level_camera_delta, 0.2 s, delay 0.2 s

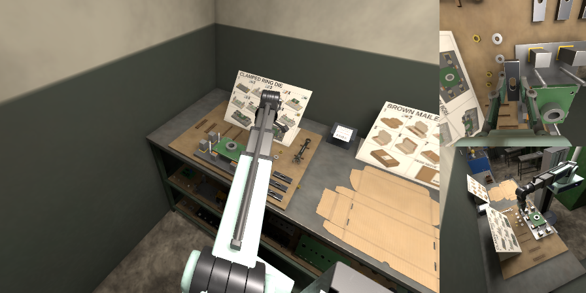R 202 671 730, 0 100 0, -58 0 -81, 25. Base. Camera 792, 0 70 72, 100 0 0

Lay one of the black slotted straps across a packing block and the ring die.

R395472552501499501489
